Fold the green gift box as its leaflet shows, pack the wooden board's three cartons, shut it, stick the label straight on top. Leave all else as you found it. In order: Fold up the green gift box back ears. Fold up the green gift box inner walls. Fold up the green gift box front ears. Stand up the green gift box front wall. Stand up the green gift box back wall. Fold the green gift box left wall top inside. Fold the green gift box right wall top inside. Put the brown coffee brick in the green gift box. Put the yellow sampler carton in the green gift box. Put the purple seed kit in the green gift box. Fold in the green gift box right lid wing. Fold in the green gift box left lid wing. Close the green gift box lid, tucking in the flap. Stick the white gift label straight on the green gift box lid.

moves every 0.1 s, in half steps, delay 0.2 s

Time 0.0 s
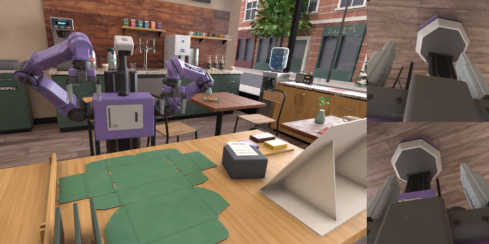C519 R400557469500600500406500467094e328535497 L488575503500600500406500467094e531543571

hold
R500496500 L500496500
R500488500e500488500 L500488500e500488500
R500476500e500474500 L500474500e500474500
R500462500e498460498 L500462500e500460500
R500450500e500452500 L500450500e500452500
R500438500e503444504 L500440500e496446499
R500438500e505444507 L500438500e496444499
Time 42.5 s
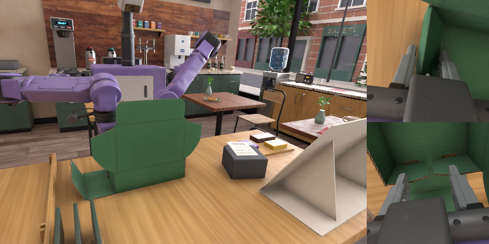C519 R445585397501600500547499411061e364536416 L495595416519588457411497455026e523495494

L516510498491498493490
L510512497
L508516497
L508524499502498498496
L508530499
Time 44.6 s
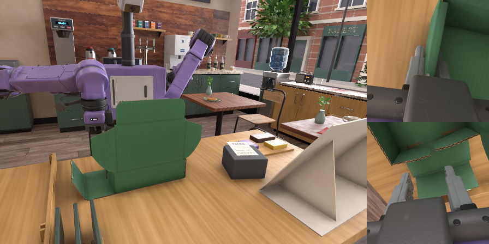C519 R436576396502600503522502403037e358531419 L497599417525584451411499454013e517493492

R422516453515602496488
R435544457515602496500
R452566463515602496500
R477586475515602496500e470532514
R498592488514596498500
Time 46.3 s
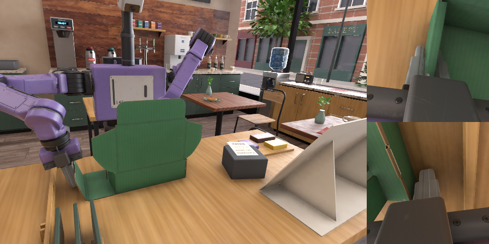C519 R422600388519598509412521457000e340538426 L498599417525584451411499454013e517493492

R501502496
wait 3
R518504500500498500500
R532502502500496500500
R532494504502496498500
R522482503503498496500
R518472504505500491500
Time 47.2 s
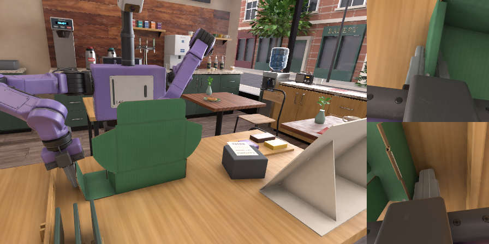C519 R424600388519598509413521456000e342537425 L498599417525584451411500454013e517493492

R521464507508500483500
R531456512514500474500
R540452517519500464500e483512510
R553454523524500457500
R559462526525500453500
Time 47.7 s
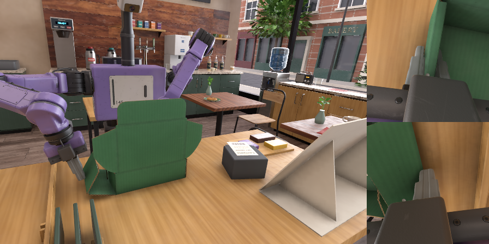C519 R428594389527595513415530456000e342536425 L498599417525584452412500453013e517493492

R556474522521500461500
R547486512516500470512
R537492507511500481500
R531494506506502489540
R522496505503502494532
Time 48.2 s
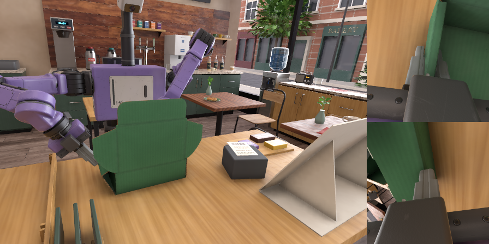C519 R438584394553580527429560463000e340539426 L498599417525584452412500453013e517493492

R512498502
hold
R504504497
R518508502499500504500
R533514507497500508500
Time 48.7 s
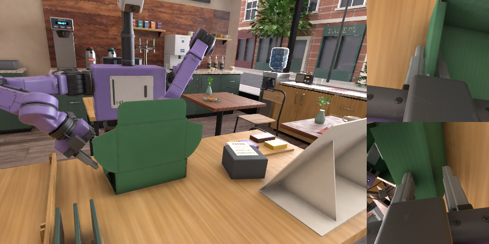C519 R442583396557577529432564465044e341540426 L498599417525584452412499453013e517493492

R543520510494500511500
R541524508490500515506e533498482
R534528503481500518500
R527528496469502520505
R519526491461504521500
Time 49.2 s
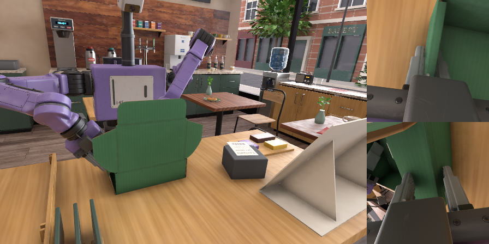C519 R448586398553581527428559463050e346539423 L498599417525584452411500453013e517493492

R512520489457504520497
R508520487457506520500
R506520487457508520497
R504520484457510520500e523482493
R503520480459512521494e525488491
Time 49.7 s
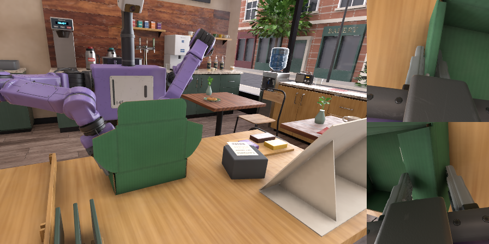C519 R451591397539592501420535452053e350534421 L498599417525584452412500453013e517493492

R501520478459512517500
R499518476460512513490
R495514475461510505500
R493514477464506497485
R489512480473504494500
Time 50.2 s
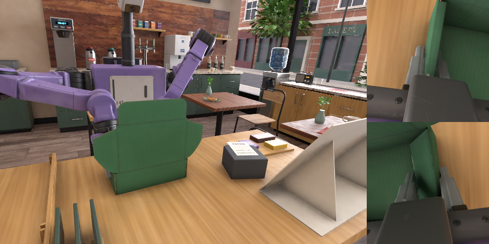C519 R452594393524592468412507452035e356531419 L498599417525584452412500453013e517493492

R492514485481502493490
R494514487488502496490
R497514490
R499520490
R499526492
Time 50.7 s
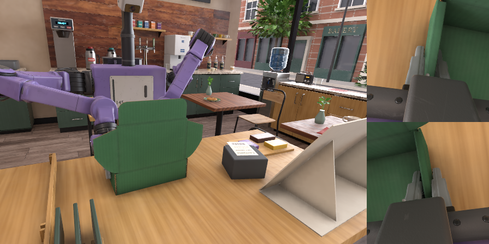C519 R450595390527582450411501454015e354532420 L498599417525584452412499453013e517493492

R499534492502500502495
R499538492502500502500
R499542494
R499540494
R499540494
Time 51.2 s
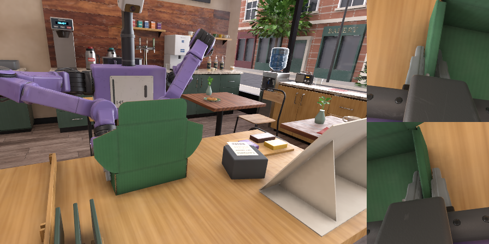C519 R450597390527581448411500454015e354533420 L498599417525584452412499453013e517493491

hold
hold
hold
hold
R501530492496500497514 L503514492495500495515
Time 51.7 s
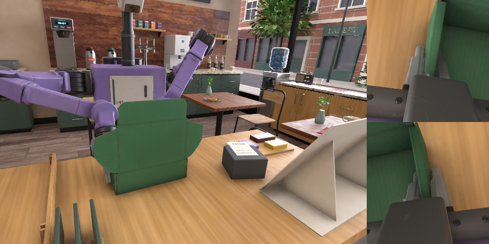C519 R450598390525583450411500454014e355533419 L498599417525584452412499453013e517494491

hold
hold
L503516494
R499520492 L503510494
R499486496e487498504 L500480498
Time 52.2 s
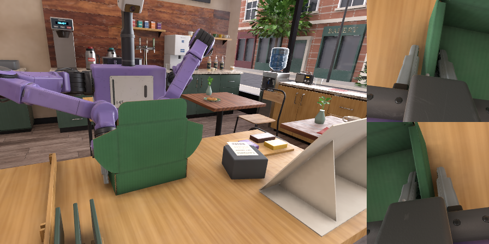C519 R450599390526583451411500454028e355533419 L498599417526583451412500453028e517494491

R494442499e483486510 L497440504
R489394507e474468517 L494396513
R481370518496498497500e463456523 L498374530496498499500
R470386514497486496500e441474532 L535396553499482508500
R460418499497472492524 L581432569504466515500
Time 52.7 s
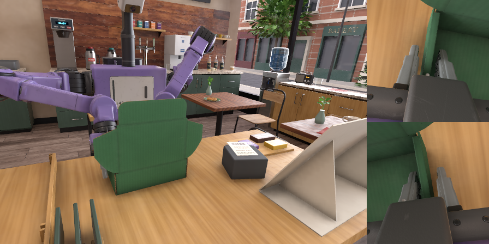C519 R449591390526583450411500454028e352530421 L498590417527583451412500453028e518489497

R452446483496448485500 L615466578509452521500e568492598
R446458479495428479500 L622480581509448523500e570504598
R443464476493418475500 L622486585509448523500e566514596
R443466474491416475500 L619490587509448521503e556518594
R449470463491416475500 L619494587509448521500e550524592
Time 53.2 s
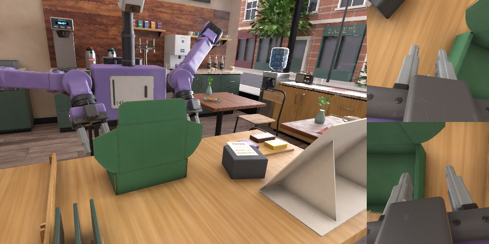C519 R440572390545579458427505432052e333532432 L514574431529587459426493433028e529483519

R458476452491416475500 L622500585509448521509e545528587
R474484440491414475500 L624502585509448523500e543534586
R491488434490414472500 L626504586509448523510e569578590
R509492435490414470500 L624506585509448523500e596634594
R523496434492416473500 L624512585511448524510e601680586
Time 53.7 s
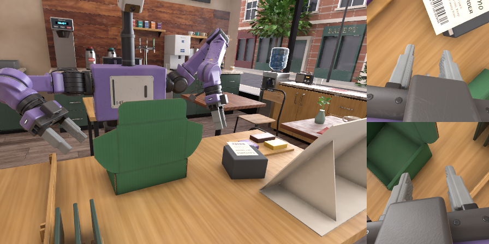C519 R429565381576565495484510402052e325538439 L541572450526593475459487410040e541489540

R533498434493430477500 L625516588511448524500e577686571
R535502434494450483500 L627520588511448522509e549676555
R525502451497472492500 L625522588509448521500e527652536
L623526589511446522500e512616528
R503500492498498500500 L621538591511446522500
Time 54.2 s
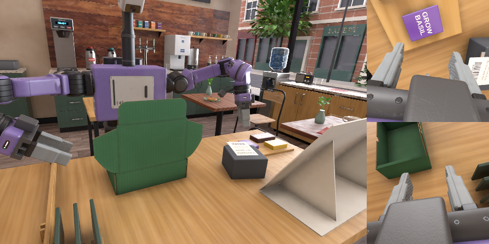C519 R433565366577551538543502410052e352539420 L569574469515598489500489401069e559524559

L617548588511446522500
L588540566508460517500
L550526537505478509503
hold
hold
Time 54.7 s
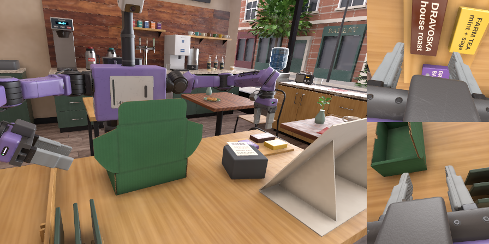C519 R435565363576550541548500412052e359539417 L594581487501600499539499408069e560541563

hold
hold
hold
hold
hold
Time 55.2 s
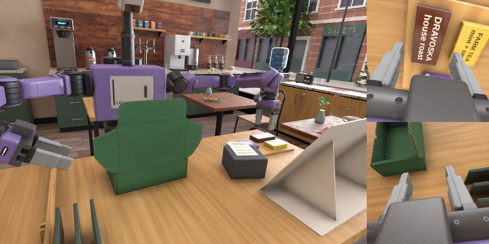C519 R435565363576550541548500412052e359539417 L596582489500600500542500409072e560542563

R498500502 L500498502
R497498504 L499498504
hold
hold
hold
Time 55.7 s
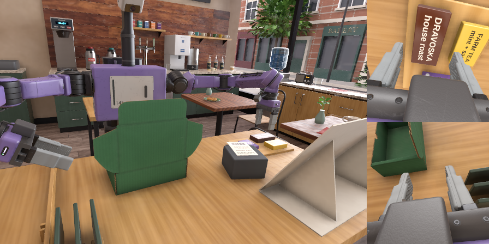C519 R435565363576550541548500412052e359539417 L596582489500600500542500409072e560542563

L500522498500500500497
L501546496
L500562498
L500562498
L500556498
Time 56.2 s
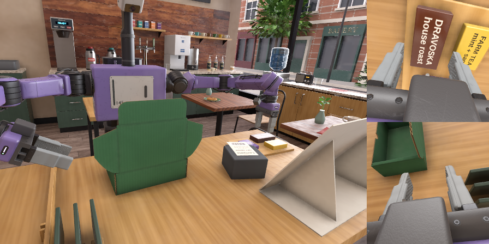C519 R434565363576550541547500412052e359539418 L596587489500600500542500409069e560543563

L500546500
L500530500
hold
L500506500
hold
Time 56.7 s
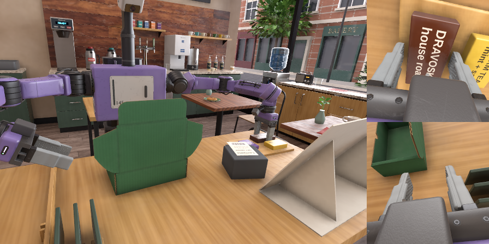C519 R434565363576550541547500412052e359539418 L597597488500600500542500409069e560545564

L500500500500498500483
L500500500
hold
hold
hold
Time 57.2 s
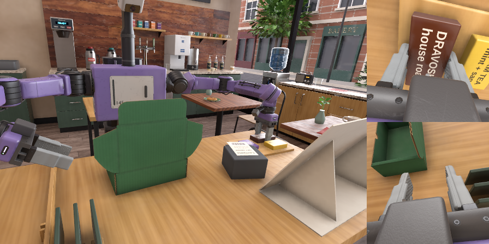C519 R434565363576550541547500412052e359539418 L597598488500600500542500409054e560545564

hold
L500478500
L494454497
L472416482
L442396464500504500500
L409400441500520500500e508438473
L385422426500538500500e507432461
L370448416500550502500
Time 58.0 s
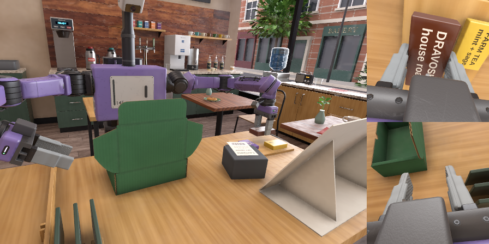C519 R435564363576550541548500412052e359539418 L592586486500600500542500409054e560542563

L365464411500554502500
L363478411500554502500
L361486409500554500500
L359492408500554502500
L359494408500554502500
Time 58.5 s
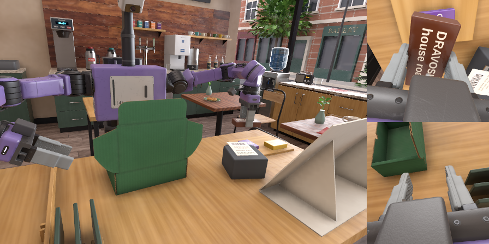C519 R435565363576550541547500412052e359539418 L565573468500600500509500400054e561524551

L359500408500554502500e472444391
L361502409498556502500e467458385
L361506409498556502500e459470382
L361508409498556502500e452478378
L361510409498554502500e442488377
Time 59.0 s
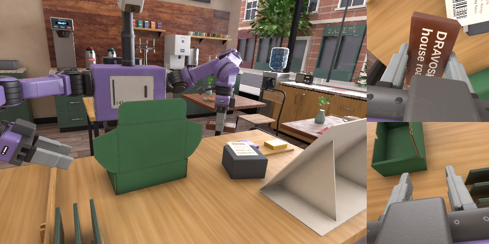C519 R434565363576550541547500412052e359539418 L534572448501600501468501405054e555509528

L359512408498554502500e434498378
L359514408498554502500e425510379
L361516409498554502500e417518382
L363520409498554502500e409530385
L370522414498552502500e407536399
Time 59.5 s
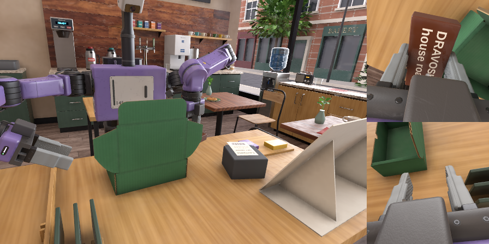C519 R434565363576550541547500412052e359539418 L504575428501600501432501427054e542506501

L409518439498536502500
L454510470
hold
hold
hold
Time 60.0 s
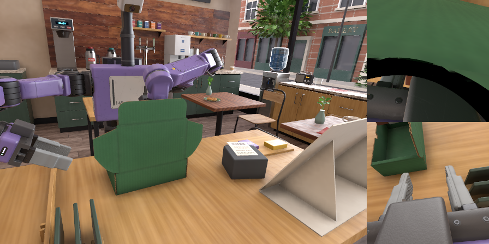C519 R434565363576550541547500412052e358539418 L480579412500600501412501452054e525512482

hold
hold
L500498498
hold
hold
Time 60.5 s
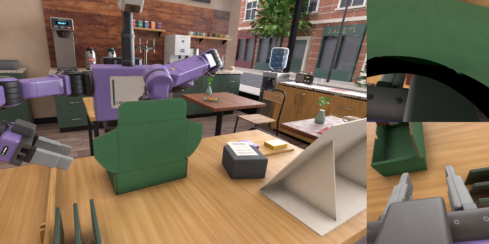C519 R434565363576550541547500412052e359539418 L480579412500600500412500452054e525512482

hold
hold
L500536498
L503574496e504536484
L505602495e505550480
L505602493500502500500e503552480
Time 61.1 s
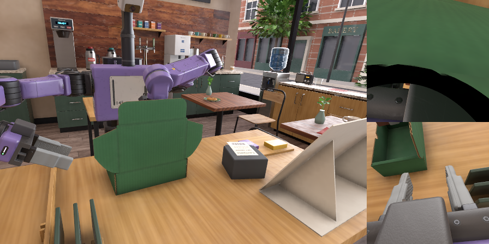C519 R434565363576550541547500412052e359539418 L480580412500600500412500452054e525513482

L503578496e500536486
L500548500500500500511e501524492
L500520502
hold
hold
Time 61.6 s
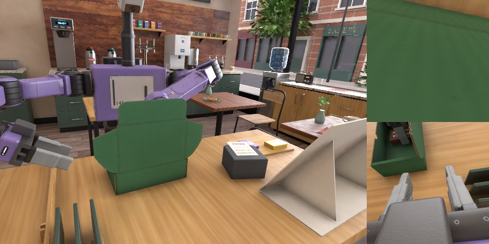C519 R435565363576550541547500412052e359539418 L480599410500600501412500452062e525522478

hold
hold
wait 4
L502498502
hold
hold
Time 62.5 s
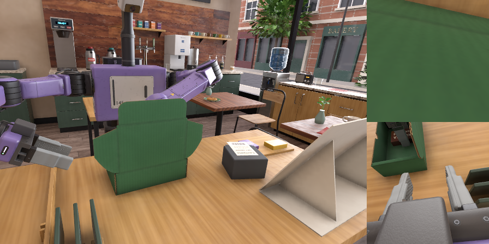C519 R434565363576550541547500412052e359539418 L480600411500600501412500452065e525523478

L500500500
hold
L500494500
L500462502
L499424504
L497396504e498452518
L505392511500498500500e503452523
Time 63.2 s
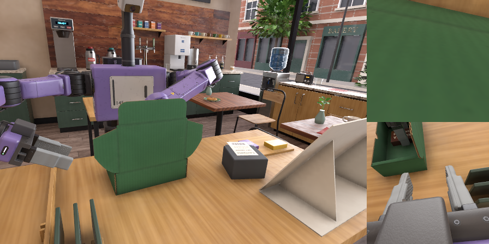C519 R434565363576550541547500412052e359539418 L481598411500600501412500452065e526521478

L540414534500484500500e534454545
L585440560500468500500e565454573
L618464581500454500500e586462596
L634474587500450500500e587472607
L636480585502450500500e580484608
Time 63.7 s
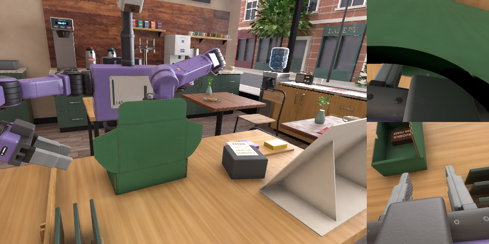C519 R434565363576550541547500412052e359539418 L486578416500600500417500445065e531510487

L634486581502450500500e570494608
R498502500 L635490579502450500500e562504607
L639494577502450498503e554510608
L641496576502452498500e547518603
L641500574502452498500e541526600
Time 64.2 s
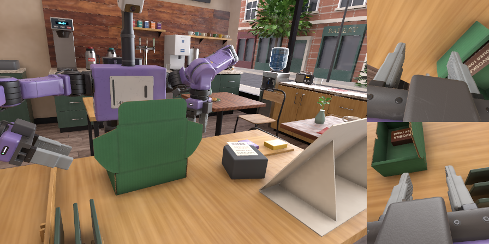C519 R434565363576550541548500412052e359539418 L516573434499600499443499418065e548507511

L642502572502450500500e534534593
L644504572502450500503e528538589
L644506570502450500500e522540578
L646510568502450498500e517540567
L647514564502450498500e513540554
